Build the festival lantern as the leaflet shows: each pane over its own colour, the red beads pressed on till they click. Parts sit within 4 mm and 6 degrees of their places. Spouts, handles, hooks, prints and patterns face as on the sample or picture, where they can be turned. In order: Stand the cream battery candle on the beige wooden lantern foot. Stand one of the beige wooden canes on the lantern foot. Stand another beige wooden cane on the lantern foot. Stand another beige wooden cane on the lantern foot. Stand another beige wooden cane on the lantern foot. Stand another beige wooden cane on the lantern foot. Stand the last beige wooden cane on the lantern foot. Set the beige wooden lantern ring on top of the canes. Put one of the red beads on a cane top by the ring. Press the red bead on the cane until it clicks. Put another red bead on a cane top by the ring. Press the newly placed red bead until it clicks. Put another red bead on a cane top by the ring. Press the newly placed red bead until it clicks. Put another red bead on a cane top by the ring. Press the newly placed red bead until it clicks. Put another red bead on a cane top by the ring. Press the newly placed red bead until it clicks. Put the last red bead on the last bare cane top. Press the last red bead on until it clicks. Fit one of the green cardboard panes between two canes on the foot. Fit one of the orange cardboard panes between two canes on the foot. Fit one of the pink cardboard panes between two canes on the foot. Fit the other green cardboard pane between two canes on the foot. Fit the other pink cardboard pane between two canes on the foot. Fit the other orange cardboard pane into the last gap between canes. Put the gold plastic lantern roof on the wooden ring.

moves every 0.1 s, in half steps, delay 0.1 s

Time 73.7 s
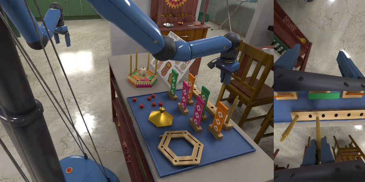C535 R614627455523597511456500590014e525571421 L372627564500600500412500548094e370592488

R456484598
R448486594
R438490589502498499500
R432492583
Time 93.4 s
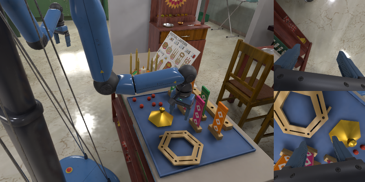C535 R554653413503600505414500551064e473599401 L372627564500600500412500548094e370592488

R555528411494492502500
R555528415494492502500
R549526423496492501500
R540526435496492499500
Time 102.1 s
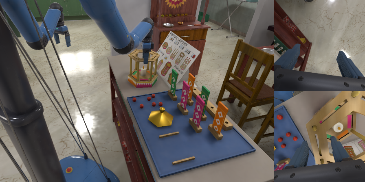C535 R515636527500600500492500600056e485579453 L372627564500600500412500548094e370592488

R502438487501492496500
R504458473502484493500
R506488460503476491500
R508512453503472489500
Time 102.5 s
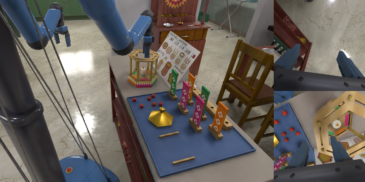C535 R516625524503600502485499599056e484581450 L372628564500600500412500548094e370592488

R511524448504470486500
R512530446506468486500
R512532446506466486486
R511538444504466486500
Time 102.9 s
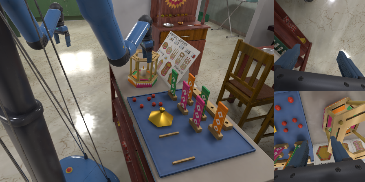C535 R518630513512599507463498593056e479589437 L372627564500600500412500548094e370592488

R511544444506468486500
R515554443508468487500
R517562442508466487500
R518570439509466489500
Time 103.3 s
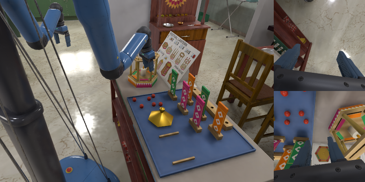C535 R521639501520597516440499580042e474596421 L372627564500600500412500548094e370592488

R519574441509466489500
R516570453510468491500
R512560467511468490500
R512552484513468489500
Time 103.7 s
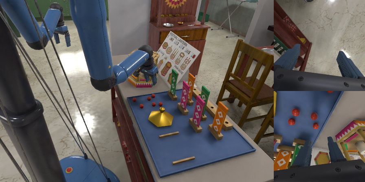C535 R525655488521594528422499562042e467599406 L372627564500600500412500548094e370592488

R511546494512468492500
R511542501513468494500
R508542506513470494500
R507536508507480496500
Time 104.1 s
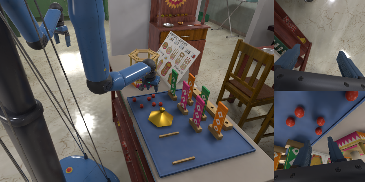C535 R527666487518589542409499541042e465599402 L372627564500600500412500548094e370592488

R507528508503490497500
R504514507
hold
hold
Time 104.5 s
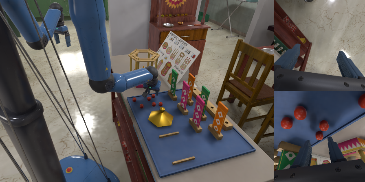C535 R529672488516587547405500532042e467599404 L372627564500600500412500548094e370592488

hold
R499500498
hold
R499500498
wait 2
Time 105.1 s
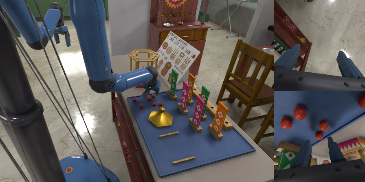C535 R528672488516587547405500532042e467599404 L372627564500600500412500548094e370592488

hold
R501508504
R503518510
R505530515
R509536520
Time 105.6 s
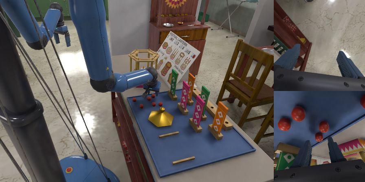C535 R529675489516587547405500532042e468599405 L372627564500600500412500548094e370592488

R506530519
R504520511
R501510504
R501502502
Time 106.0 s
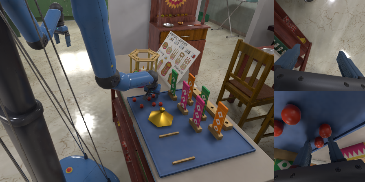C535 R530681493516587547405500532042e472598410 L373628564500600500412500548094e370592488

hold
R499500498500500500476
hold
hold
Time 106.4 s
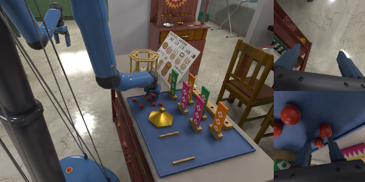C535 R530681493516587547405500532042e472598410 L372627564500600500412500548094e370592488

hold
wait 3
R500498500500500500495
hold
hold
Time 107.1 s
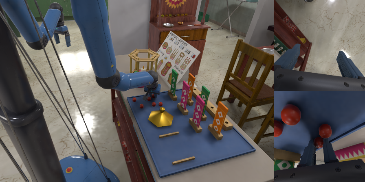C535 R530681493516587547405500532022e472598410 L372627564500600500412500548094e370592488

hold
hold
hold
R500500500
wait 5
R501500502
hold
hold
hold
R499486498
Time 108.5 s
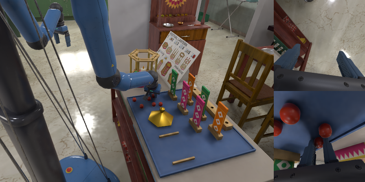C535 R530681493516587547405500532022e472598410 L372627564500600500412500548094e370592488

R498468501
R499444511
R501424523
R501414535
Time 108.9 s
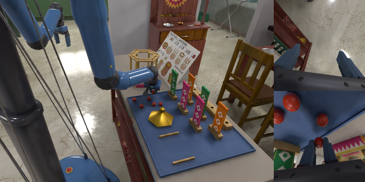C535 R530672495516587547405500532022e471599409 L372627564500600500412500548094e370592488

R501412544
R501412550
R502412552
R501412550
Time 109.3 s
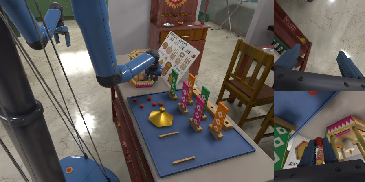C535 R530653505516587547405500532022e472598412 L372627564500600500412500548094e370592488

R501410548
R502412552
R501418556
R499428568
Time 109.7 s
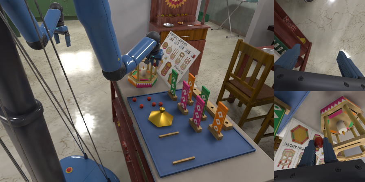C535 R531633516516587547405500532022e477596421 L372627564500600500412500548094e370592488

R497440581
R493456590
R491470595
R490480598
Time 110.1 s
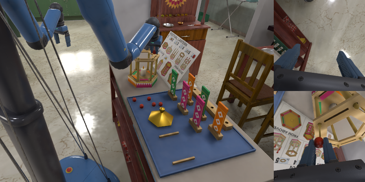C535 R530622534516587547405500532022e483590436 L372627564500600500412500548094e370592488

R488486599
R484494600
R483502596
R484514581
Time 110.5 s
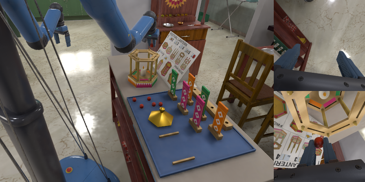C535 R527620554516587547405500532022e486578453 L372627564500600500412500548094e370592488

R486524561
R492530534
R499528511
R500518500
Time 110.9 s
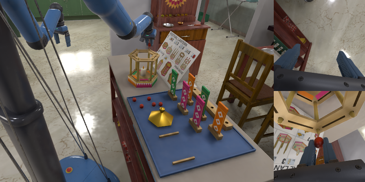C535 R524625568516587547405500532022e487567465 L372628564500600500412500548094e370592488

hold
hold
hold
R500502500
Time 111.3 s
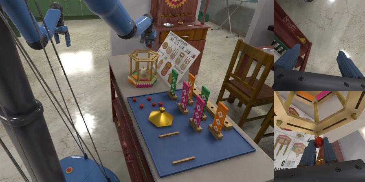C535 R524626568516587547405500532022e487566465 L372627564500600500412500548094e370592488

R500506500
R500508500
R499510498
R499512498
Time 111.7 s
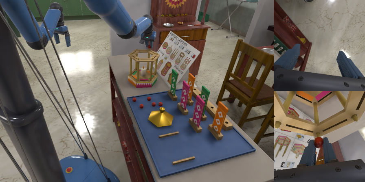C535 R524628568516587547405500532022e487566466 L372628564500600500412500548094e370592488

R499514498
R500514500
R500514500500500500510
R500508500
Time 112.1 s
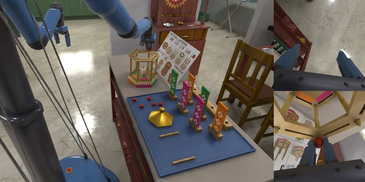C535 R524631568516587547405500532022e487566466 L372627564500600500412500548094e370592488

hold
hold
R500496500
R501486502
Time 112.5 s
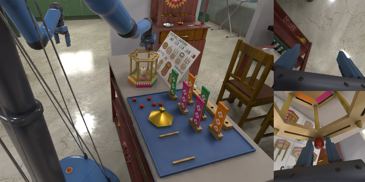C535 R524632568516587547405500532032e487565466 L372627564500600500412500548094e370592488

R501476502
R501470504
R501472504
R503482501
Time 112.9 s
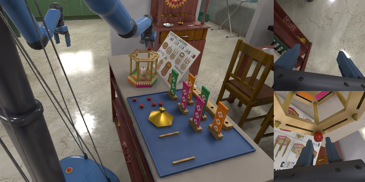C535 R524627568516587547405500532032e487565466 L372627564500600500412500548094e370592488

hold
R500500500
R500500500500500500468
hold
hold
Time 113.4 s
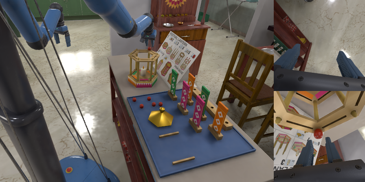C535 R525625569516587547405500532032e487565466 L372627564500600500412500548094e370592488

hold
hold
hold
hold
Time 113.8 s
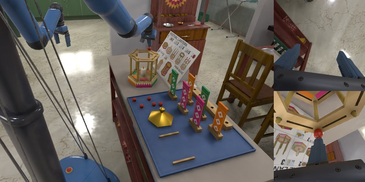C535 R525625569516587547405500532000e487565466 L372627564500600500412500548094e370592488

R500504500
R499508498
R499514498
R499522498
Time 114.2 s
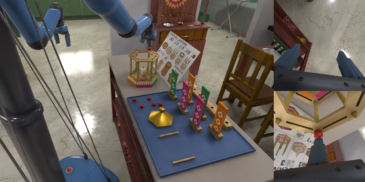C535 R525626569516586548405500532000e488565466 L372627564500600500412500548094e370592488

R499530496
R498534494
R498534494
hold
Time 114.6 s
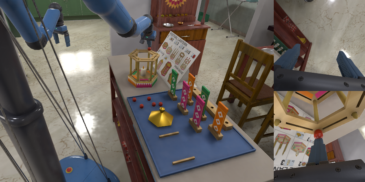C535 R524626569517585549405500532000e488565467 L372627563500600500412500548094e370592488

hold
hold
R499520496
R499506496
R500488494
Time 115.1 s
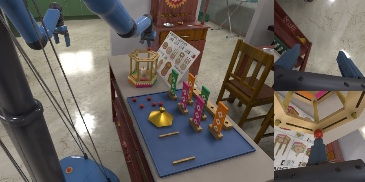C535 R524626568517586548405500532000e487565466 L372627563500600500412500548094e370592488

R500472481
R499470452498504501500
R496480422498506501540
R495490401496508501540
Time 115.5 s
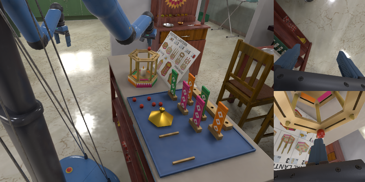C535 R524622562517587546406500534000e486572461 L373628565500600500412500548094e370592488

R497498392496510501540
R497510394497512503540
R497522394495514504540
R500532395494514502534
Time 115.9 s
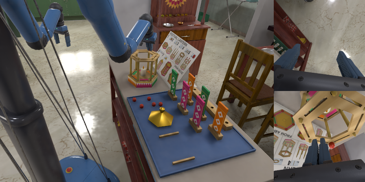C535 R523622538519588543409500541015e482586444 L372627564500600500412500548094e370592488

R499540398494514502500
R496550403496512501500
R496558409496510501500
R496568415
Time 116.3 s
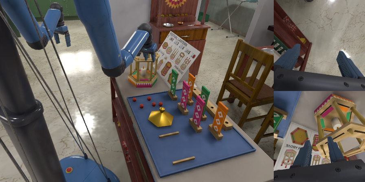C535 R523632517522590538413500549041e476595426 L372627564500600500412500548094e370592488

R496576423498504501500
R496580428498504501500
R496580428498504501500
R493578427498504501500
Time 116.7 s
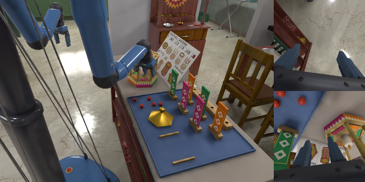C535 R522649500522591536415500552041e469598411 L372627564500600500412500548094e370592488

R494576428498504501500
R496572434498504501500
R497566444
R500552468500502500500
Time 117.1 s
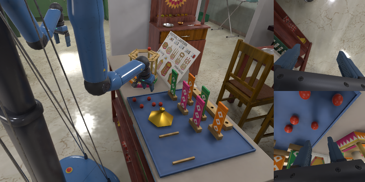C535 R521665485523591534416500555041e463599400 L372627564500600500412500548094e370592488

R503536491
R504518501
hold
hold
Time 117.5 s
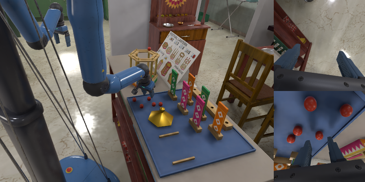C535 R521672482523591534417500555041e462599399 L372627564500600500412500548094e370592488

hold
R501508504
R504518507
R508530512
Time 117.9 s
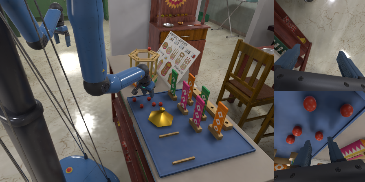C535 R521673483523591534417500555041e463599399 L372627564500600500412500548094e370592488

R509538514
R508532512
R505522509
R503512503
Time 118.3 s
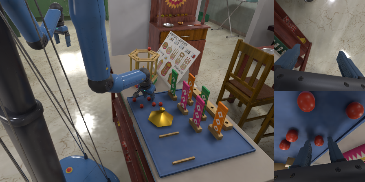C535 R523681485523591534417500555041e466599404 L373628564500600500412500548094e370592488

hold
hold
R500498500500500500476
hold
hold
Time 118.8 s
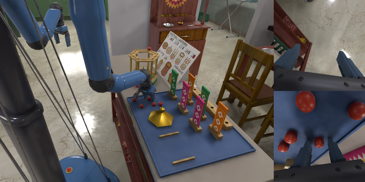C535 R523681486523591534417500555041e466599405 L372627564500600500412500548094e370592488

hold
hold
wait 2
R498500501500500500495
hold
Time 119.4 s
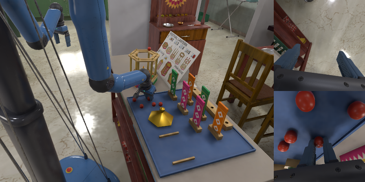C535 R524681486523591534417500555022e467599405 L372627564500600500412500548094e370592488

hold
hold
R500486500
R501468502
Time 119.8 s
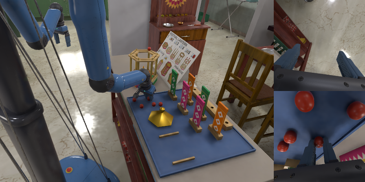C535 R523681486523591534417500555022e466599405 L372627564500600500412500548094e370592488

R497444511
R493424525
R490414541
R487412552
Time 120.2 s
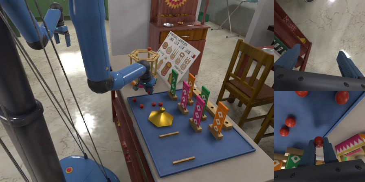C535 R522667490523591534417500555022e465599404 L372627564500600500412500548094e370592488

R487412557
R486414555
R487414557
R485414557
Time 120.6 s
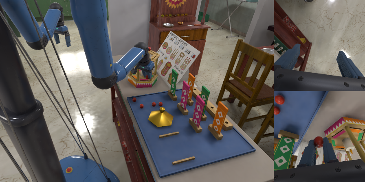C535 R519648502523591534417500555022e468599410 L372628564500600500412500548094e370592488

R483418564
R481426571
R479436578
R477446585
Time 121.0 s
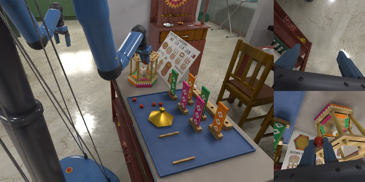C535 R515631516523591534417500555022e472596422 L372627564500600500412500548094e370592488

R475456592
R474464595
R474474597
R474482597
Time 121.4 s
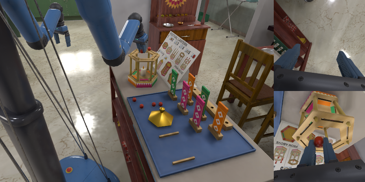C535 R510622537523591534417501555022e475589440 L372627564500600500412500548094e370592488

R473490599
R472498597
R477510585
R484520566
